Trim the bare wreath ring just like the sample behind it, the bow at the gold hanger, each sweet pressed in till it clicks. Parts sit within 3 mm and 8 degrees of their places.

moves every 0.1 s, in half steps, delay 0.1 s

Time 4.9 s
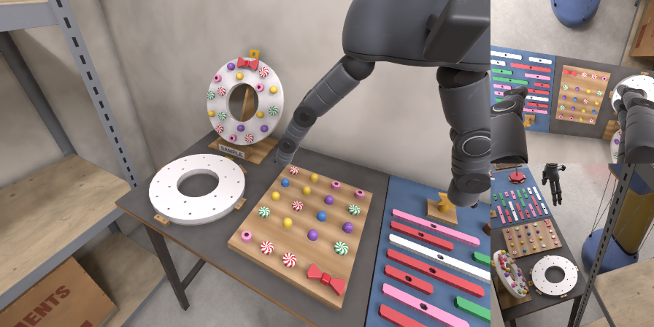C539 R533542299500600499410500543153t500408677i515590678m485590678e609427227

R498498498
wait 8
Rt500501500i500499500m500499500
R496508500t500509500i500491500m500491500e498500502
R498520500502502500500t500512500i500488500m500488500e494496502
R498532498t500511499i500489499m500489499e492494503
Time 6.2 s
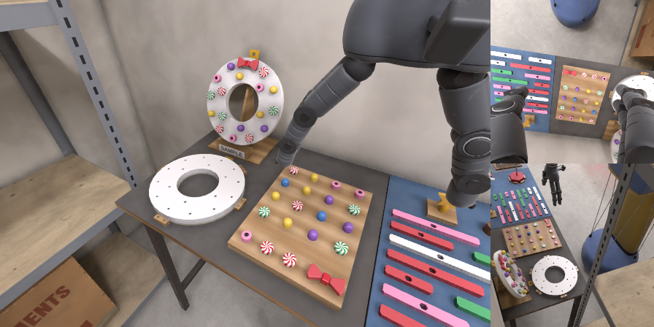C539 R533543299500600499410500543153t500411677i515587679m485587679e608427227

R500540498502502500500t500508499i500490499m500490499e496508506
R502550500500504500500t500506500i500489500m500489500e503528514
R502554500500504500500t500506500i500488500m500488500
R502556500t500506500i500488500m500488500
R502556498502504500500t500507500i500488500m500488500
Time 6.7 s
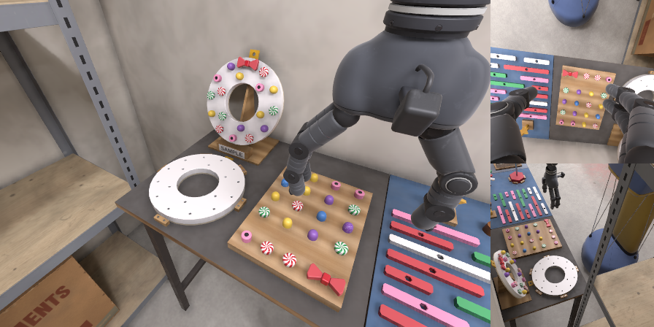C539 R534555299500600499411500546119t500426677i515567678m485567678e607430230

R502556498t500508500i500488500m500488500
R500556498502504500500t500509500i500488500m500488500
R500554500500504500500t500509500i500495500m500495500e509554515
R502556500t500509500i500495500m500495500
R502558500500502500500t500510500i500496500m500496500
